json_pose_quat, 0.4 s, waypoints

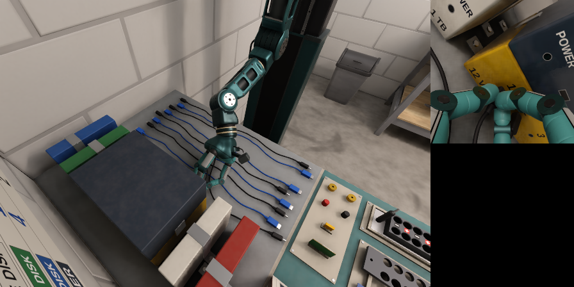R 542 54 46, 90 -1 -43, 21 -87 45, 1, tips 0 -13 152, 0 0 146, -11 6 152. Base. Camera 740 236 542, -53 -36 -77, -59 81 3
{"arm": {"position": [0.542, 0.054, 0.046], "rotation": [0.141, 0.816, 0.217, 0.516], "gripper": 0.001, "thumb": [0.000, -0.013, 0.152], "index": [0.000, 0.000, 0.146], "middle": [-0.011, 0.006, 0.152]}, "base": [0.000, 0.000, 0.000]}

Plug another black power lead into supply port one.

{"arm": {"position": [0.528, 0.055, 0.052], "rotation": [0.142, 0.815, 0.217, 0.518], "gripper": 0.027, "thumb": [0.000, -0.022, 0.153], "index": [0.018, 0.010, 0.152], "middle": [-0.019, 0.011, 0.152]}}
